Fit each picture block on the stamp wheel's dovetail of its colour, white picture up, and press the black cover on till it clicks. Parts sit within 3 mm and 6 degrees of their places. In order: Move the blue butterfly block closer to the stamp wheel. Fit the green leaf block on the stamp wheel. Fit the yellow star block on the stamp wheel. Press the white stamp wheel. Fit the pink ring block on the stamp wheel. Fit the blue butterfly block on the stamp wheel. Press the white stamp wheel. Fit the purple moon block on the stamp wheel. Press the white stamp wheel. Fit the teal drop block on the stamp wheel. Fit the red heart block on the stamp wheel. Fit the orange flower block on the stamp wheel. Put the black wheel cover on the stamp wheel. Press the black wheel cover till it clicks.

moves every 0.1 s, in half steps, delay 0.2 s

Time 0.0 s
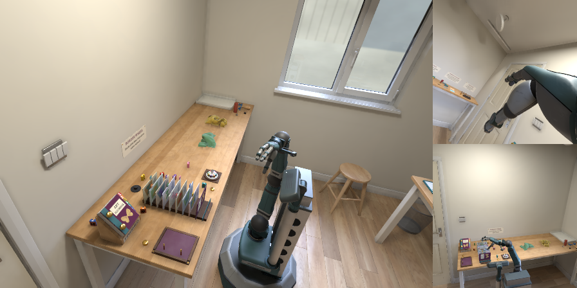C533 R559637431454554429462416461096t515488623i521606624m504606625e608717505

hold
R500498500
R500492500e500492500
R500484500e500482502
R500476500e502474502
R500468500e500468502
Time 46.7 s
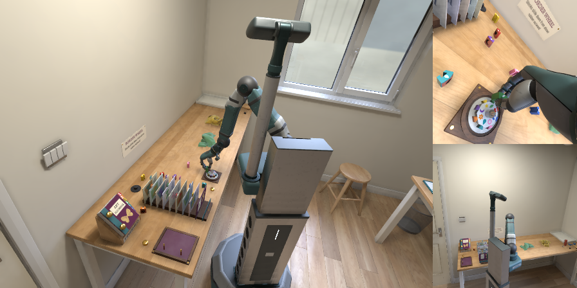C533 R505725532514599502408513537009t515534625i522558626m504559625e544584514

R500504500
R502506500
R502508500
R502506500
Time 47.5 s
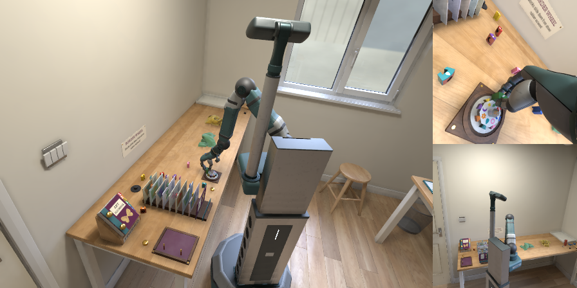C533 R506728532514599502408513537009t514534625i522558626m504559625e542586515

hold
hold
R500500500
hold
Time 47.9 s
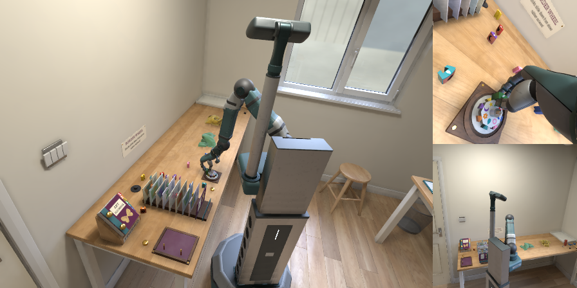C533 R505730532514599502408513537009t514534625i522558626m504559625e541587516

Rt502509498i499493498m500498499
Rt501503499i500498499m500499499
Rt500499500i500501500m500501500
R498500500t500497500i500503500m500503500
Rt500495500i500505500m500505500
Rt500495499i500506499m500505500
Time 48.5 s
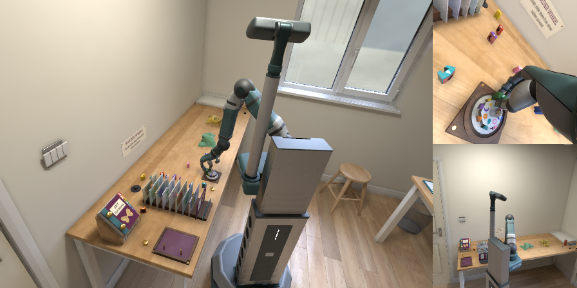C533 R505730532514599502408513537013t515532625i522560626m504560625e541587516

Rt500497499i500504499m500503500
Rt500499500m500501500
Rt501500500i499500500
hold
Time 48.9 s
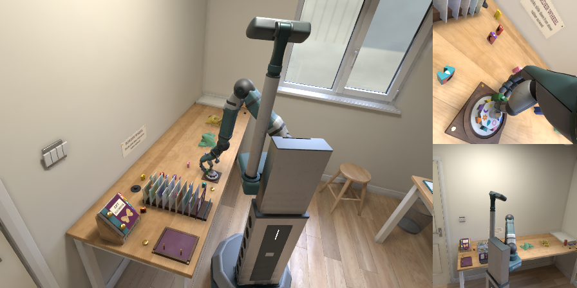C533 R505730532514599502408513537021t515529624i522565625m504565625e541587516

R498500500t501501500
hold
hold
hold
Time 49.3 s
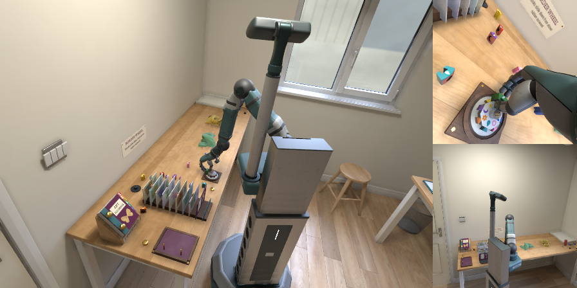C533 R505730532514599502408513537021t515529624i521565625m504565625e541588516

hold
R500484500
R496470501
R478466501498502500500
R453470502497504503500t500493500i500506500m500506500
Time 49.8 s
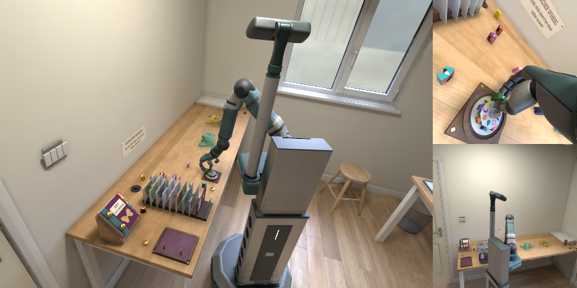C533 R505728532514599502408513537020t515529624i521565625m504565625e543585514

R425480502495506505500
R402486501494506510500
R387492496492508510500
R377494492490510510500
